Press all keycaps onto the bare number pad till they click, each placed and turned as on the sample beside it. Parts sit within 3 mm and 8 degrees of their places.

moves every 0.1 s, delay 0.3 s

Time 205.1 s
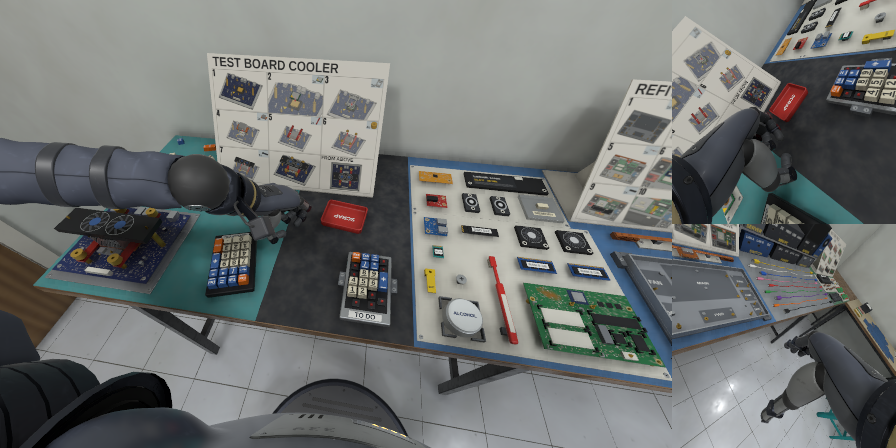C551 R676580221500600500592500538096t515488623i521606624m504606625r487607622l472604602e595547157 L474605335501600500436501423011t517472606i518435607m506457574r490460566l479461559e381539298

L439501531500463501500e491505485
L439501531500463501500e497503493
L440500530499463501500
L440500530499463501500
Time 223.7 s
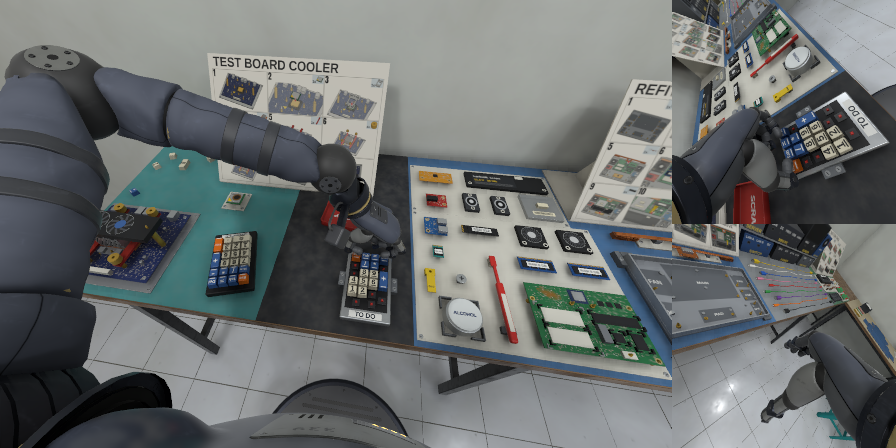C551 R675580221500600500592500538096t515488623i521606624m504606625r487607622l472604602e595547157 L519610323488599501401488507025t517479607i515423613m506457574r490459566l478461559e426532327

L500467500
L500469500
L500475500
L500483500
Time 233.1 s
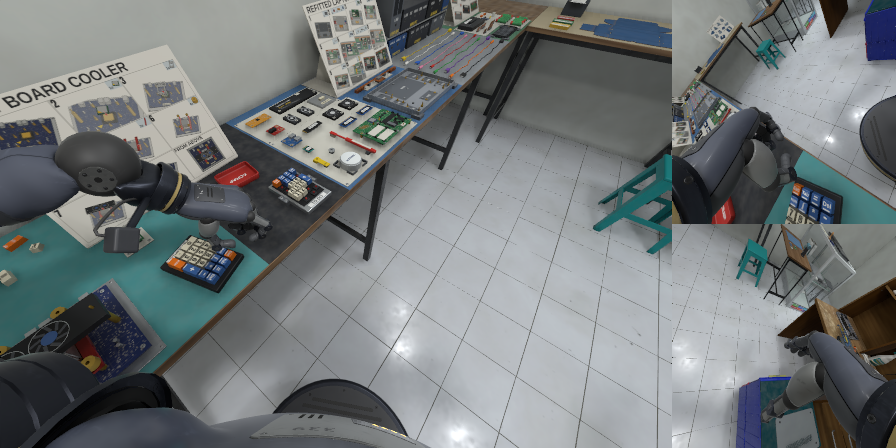C551 R676580221500600500592500538096t515488623i521606624m504606625r487607622l472604602e595546157 L456594318501600500406501465012t517472606i518435607m506457574r490460566l479461560e366548269

L434505496500489501500e509526452
L433505497499488501500e510520461
L433505497499488501500e510514469
L433505497500488501500e509510476
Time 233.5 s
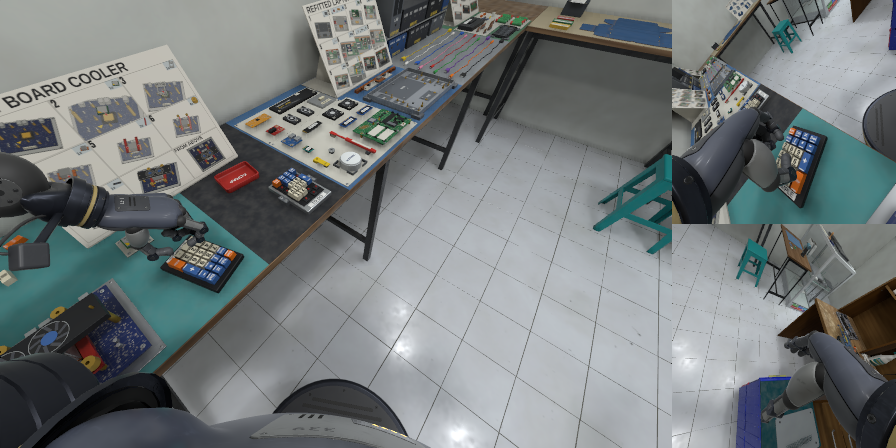C551 R676581221500600500592500538096t515488623i521606624m504606625r487607622l472604602e595547157 L428597317501600500414501449012t517472606i518434608m506457574r490460566l479461560e365563241

L433505496500488501500e508508482
L433504496499488501500e505505489
L433504497499489501500e502501494
L433505497500489501500e500499498
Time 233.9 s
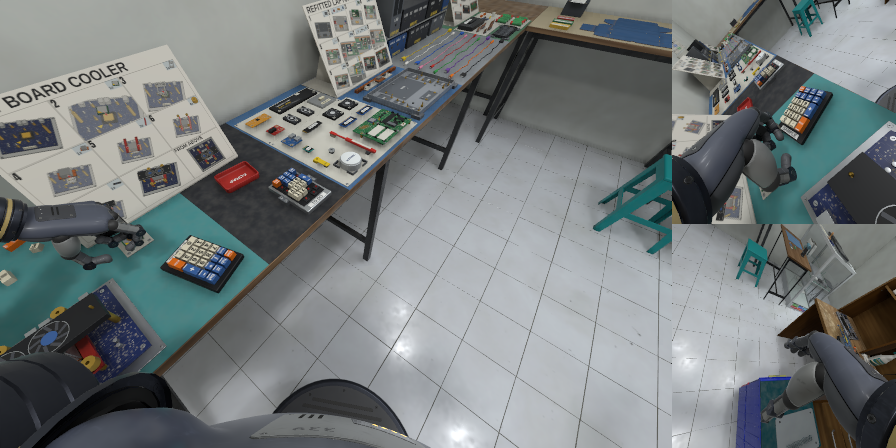C551 R676580221500600500592500538096t515488623i521606624m504606625r487607622l472604602e595546157 L400599315501600500424501435012t517472606i518434608m506457574r490460566l479461560e369570226

L433505497500488501500e499498502
L433505496500488501500e497497506
L434504497500488501500e495495511
L434504497500488501500e493492515
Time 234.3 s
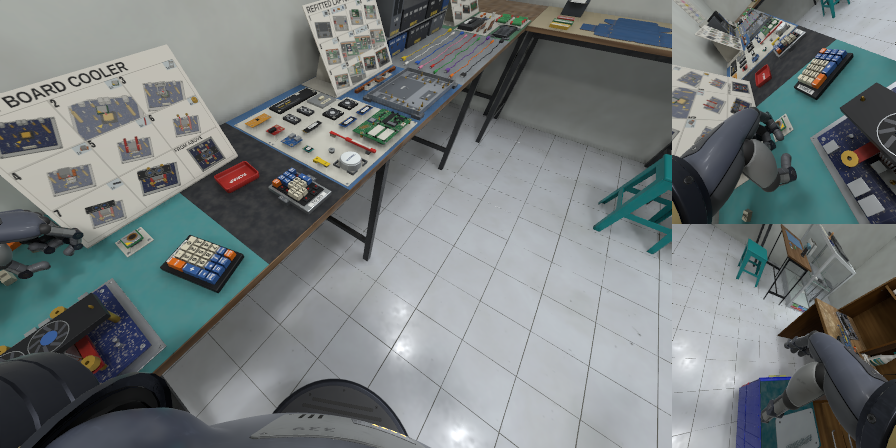C551 R676580221500600500592500538096t515488623i521606624m504606625r487607622l472604602e595546157 L369601313501600500438501421012t517472606i518434608m506457574r490460566l479461560e370572223

L433504497500488501500e492490520
L435505497500489501500e491490525
L443507498500490502500
L452509498500491502500
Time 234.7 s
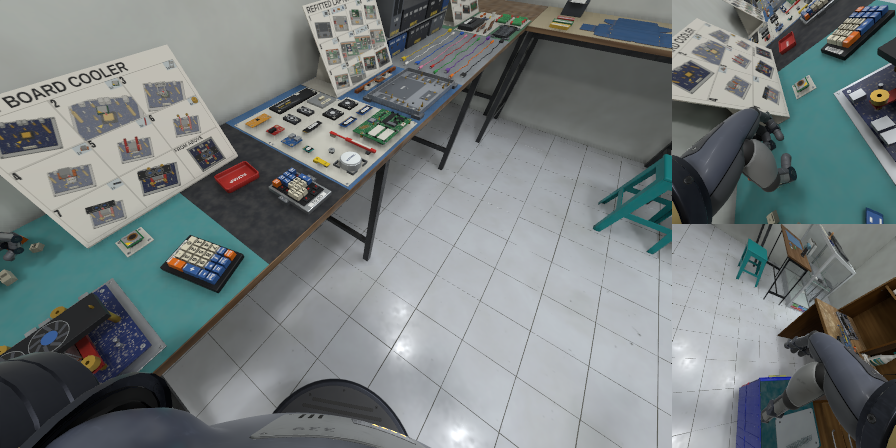C551 R676580221500600500592500538096t515488623i521606624m504606625r487607622l472604602e595546157 L344603312501600500451501413012t517472606i518434608m506457574r490460566l479461560e369570227

L466509499500493501500
L478509500500496501500
L489505501
L496501501500499501500
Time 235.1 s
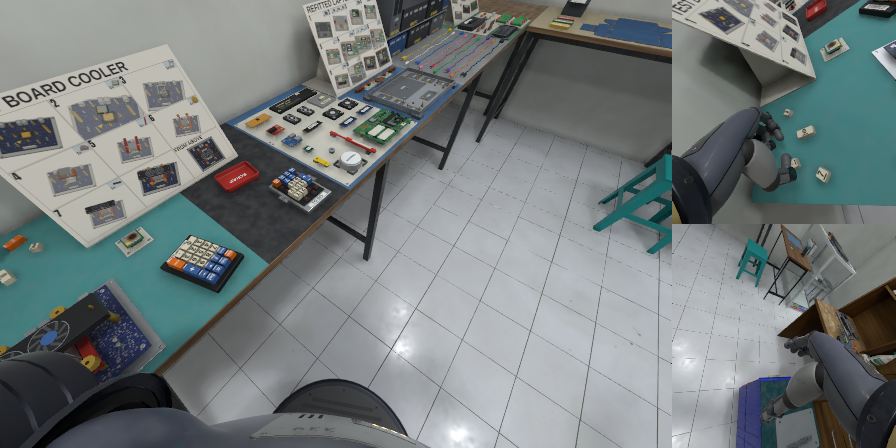C551 R676580221500600500592500538096t515488623i521606624m504606625r487607622l472604602e595546157 L320607310501600500465501406012t517472606i518434608m506457574r490460566l479461560e366566237

hold
hold
hold
hold
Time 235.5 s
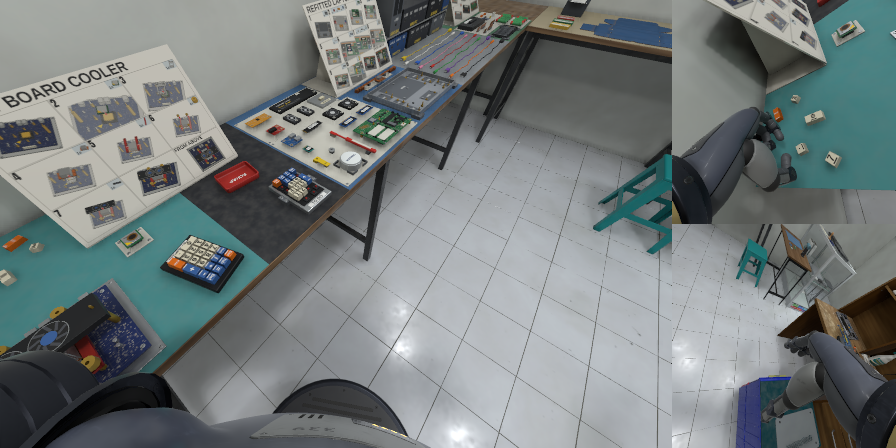C551 R676580221500600500592500538096t515488623i521606624m504606625r487607622l472604602e595546157 L314610310501600500469500405012t517472606i518434608m506457574r490460566l479461560e365565241

L504508500500501500500
L508517499
L507521499499501500500
L505520499500501500500
